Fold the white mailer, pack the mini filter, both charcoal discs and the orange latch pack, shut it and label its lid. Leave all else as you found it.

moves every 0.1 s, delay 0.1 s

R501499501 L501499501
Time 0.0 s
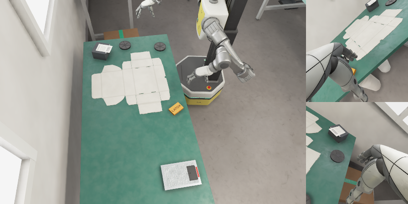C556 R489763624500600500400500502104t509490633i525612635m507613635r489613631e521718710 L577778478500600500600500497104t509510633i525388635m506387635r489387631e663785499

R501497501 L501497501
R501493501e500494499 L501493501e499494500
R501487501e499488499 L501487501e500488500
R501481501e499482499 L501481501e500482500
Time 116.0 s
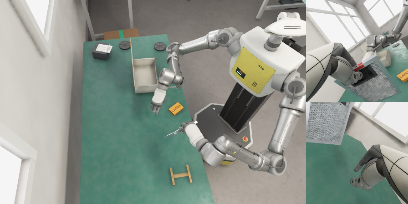C556 R510786422489596474461472412010t516532634i517568636m507547580r489543571e543772540 L542748377467580550544560433000t517458633i518446634m507452568r489454560e648757335

Lt501486495
Lt501486495
Lt501486495
Lt501486495 B499497497
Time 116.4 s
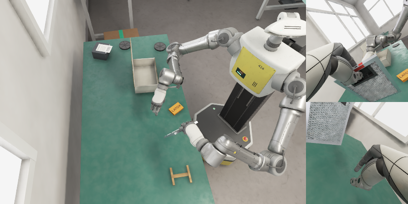C556 R510786422489596474461472412010t516532634i517568636m507547580r489543571e543772540 L543748377467580550544560433000t517458633i518446634m507452568r489454560e648757335

Lt501486495 B498489488
Lt501486495 B495477476
Lt501486495 B492464464
Lt501486495 B489454453
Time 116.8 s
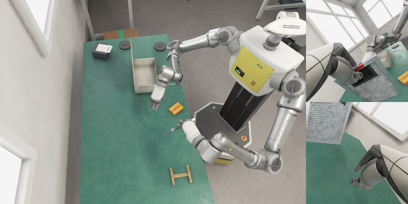C556 R505786435487596476457473414009t516532634i517569636m507547580r489543571e544772556 L536749389469579552540561431000t517458633i518446634m507452568r489454560e635757346

Lt501486495 B487446445
Lt501486495 B485441439
Lt500486495 B484439436
Lt500486495 B484439436
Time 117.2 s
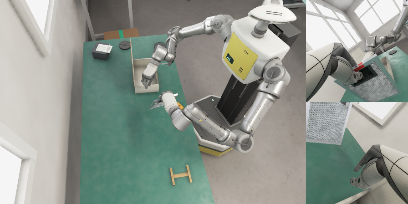C556 R492786488483596478442472423009t516532634i517568636m507547580r489543571e552772601 L514748437479580556528560425000t517458633i518446634m507452568r489454560e604757377

Lt500486495 B485441438
Lt500486495 B486446443
Lt500486495i502513495 B488454451
Lt500486495 B491463461
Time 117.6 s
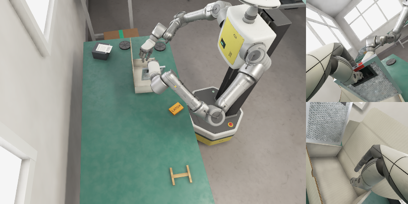C556 R489786543480596480430472435010t516532634i517568636m507547580r489543571e567772641 L501748489490580559514560421000t517458633i518446634m507452568r489454560e580757412

Lt500487495 B495475473
Lt500487495 B498487486
Lt500487495
Lt500486495
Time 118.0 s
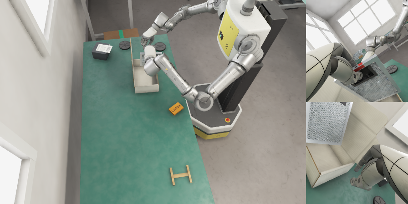C556 R490786564478596482425472440009t516532634i517568636m507547580r489543571e573772652 L499748509494580559509560420000t517458633i518446635m507452568r489454560e574757423

Lt500486495
Lt500486495
Lt500486495
Lt500486495
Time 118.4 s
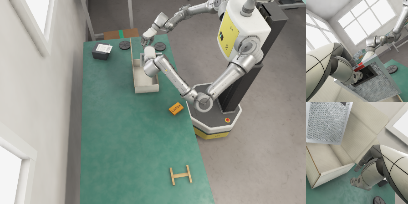C556 R490786563478596483425472440009t516532634i517568636m507547580r489543571e573772652 L499748508493580560509560421000t517458633i518446635m507452568r489454560e574757423

Lt500486495
Lt500486495
Lt500486495
Lt500486495
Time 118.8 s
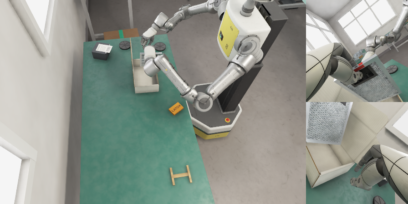C556 R490786563478596482425472440009t516532634i517568636m507547580r489543571e573772652 L499748508493580560509560421000t517458633i518446635m507452568r489454560e574757423

L496499501t500486495
L486500504t500486495
L480501505t500486495
L479501506t500486495
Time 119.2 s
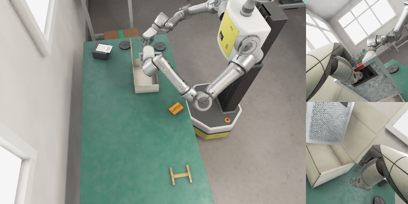C556 R490786563478596482425472440009t516532634i517568636m507547580r489543571e573772652 L495749509494580560509560421000t517458633i518446635m507452568r489454560e570756427

L484503506t500486495
L492505506t500486495
L498512508500500501500t500486495
L500521512t500486495
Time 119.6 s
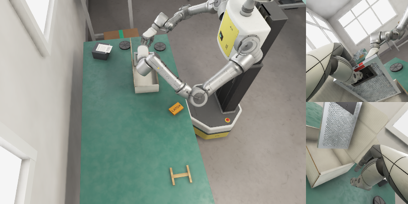C556 R490786563478596482425472440009t516532634i517568636m507547580r489543571e573772652 L489751511494580560509560421000t517458633i518446635m507452568r489454560e567755430

L500530516t500486495
L500534517t500486495
L500532516t500486495
L500528514t500486495
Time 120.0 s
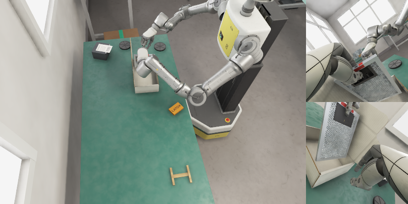C556 R490786563478596482425472440009t516532634i517568636m507547580r489543571e573772652 L488765519494580560508560421000t517458633i518446635m507452568r489454560e568762437

L500522511t500486495
L501516507t500486495
L502514496t500486495
L503513482t500486495
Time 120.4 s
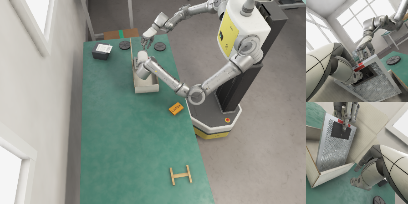C556 R490786563478596482425472440009t516532634i517568636m507547580r489543571e573772652 L487774523494580560508560421000t517458633i518445635m507452568r489454560e569766440

L504514473t500487495
L504515471t500487495e507501488
L504517473t500487495
L504519475t500486495
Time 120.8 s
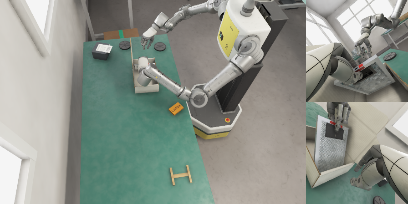C556 R490786563478596482425472440009t516532634i517568636m507547580r489543571e573772652 L489781512493580560508561421000t517458633i518445635m507452568r489454560e573768435

L503521477t500486495
L503523478t500485495i503515494
L503524480t500485494
L503526482t500484494
